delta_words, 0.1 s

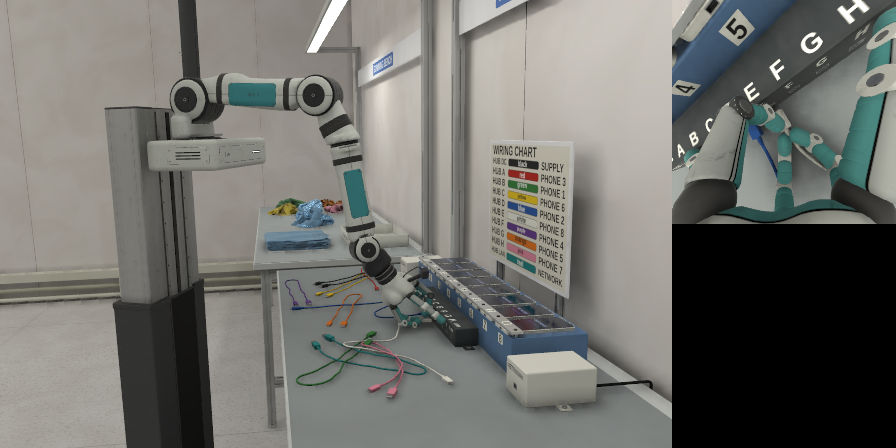R 218 500 1465, 61 79 6, -79 61 -7, 13, tips 0 -12 133, 113 -37 129, 8 13 134, -8 13 134, -113 -38 129. Base. Camera 1366, 0 16 99, 100 3 0

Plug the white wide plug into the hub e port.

R right 8 up 2 tipright 1 close 13t500499500i500500500m494496496r506493494l497500497 B500500500
